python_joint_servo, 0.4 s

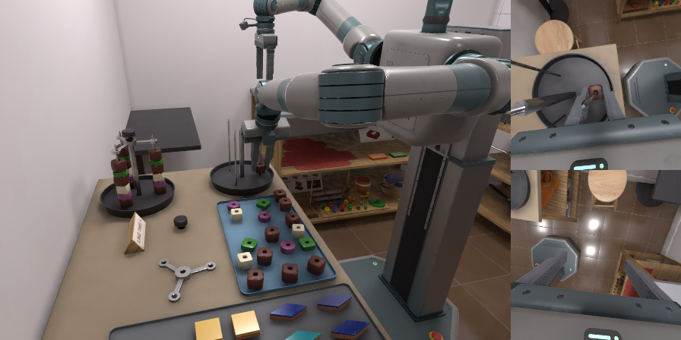R joints -6 114 17 124 -65 84 -142, 408 -444 237, 0 0 -100, 0 -100 0, 128. L joints 95 19 -103 109 -90 58 1, 524 -69 47, 1 -33 -94, -100 -1 0, 30. Torso joints 682. Base. Camera 775 837 496, -23 -87 -44, -97 25 1
right.servo_j([-0.113, 1.992, 0.300, 2.169, -1.128, 1.473, -2.478])
right.gripper.move(0.128)
left.servo_j([1.653, 0.331, -1.797, 1.905, -1.570, 1.014, 0.010])
left.gripper.move(0.030)
torso.move(0.682)
base.move(0.000, 0.000, 0.000)

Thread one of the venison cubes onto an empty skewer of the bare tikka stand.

right.servo_j([-0.107, 2.001, 0.307, 2.159, -1.113, 1.483, -2.484])
left.servo_j([1.655, 0.324, -1.828, 1.901, -1.576, 0.994, 0.014])
left.gripper.move(0.027)
torso.move(0.674)
